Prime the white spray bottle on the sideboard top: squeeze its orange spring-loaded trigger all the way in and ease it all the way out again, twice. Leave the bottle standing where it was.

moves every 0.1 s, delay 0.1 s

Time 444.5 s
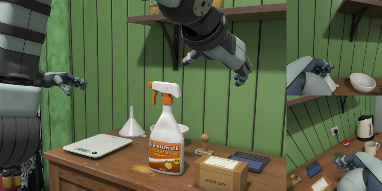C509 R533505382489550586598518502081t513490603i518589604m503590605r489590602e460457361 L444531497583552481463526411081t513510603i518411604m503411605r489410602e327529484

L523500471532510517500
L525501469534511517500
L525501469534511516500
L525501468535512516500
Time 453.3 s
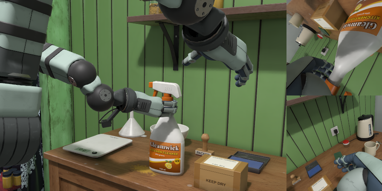C509 R533506382489549586598519502081t513490603i518589604m503590605r489590602e459457361 L514538455545500589414472543061t512496604i518419606m504425605r489426602e416497450

L500500499t501484500i500506501m500504500
L501500499t502474497i499514501m500507499
L501500498t502471496i499515501m500508499
L501501498t502474495i500516500m500510499
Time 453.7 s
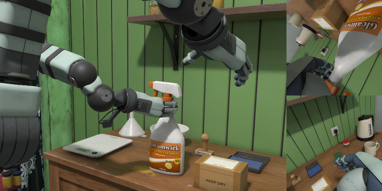C509 R533505382489550586598518502081t513490603i518589604m503590605r489590602e459457361 L515538455545500589414472543057t512493605i518421606m503426605r489427602e417497450

Lt500478494i500518498m501513498r500504500
L500500499i500519498m501514498r500507500
Lt498480494i500518497r500508500
hold
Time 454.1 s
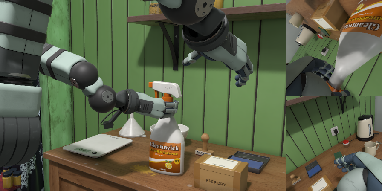C509 R533506382489550586598519502081t513490603i518589604m503590605r489590602e459457361 L516539454545500589414473543039t515482604i517428606m503433605r489430602e417498449

Lt497478493i501515498
Lt497477493r500504499
hold
Lt498488497i500507499m500505499r500502500
L497498500t500500501i499500500m500501500r500499500
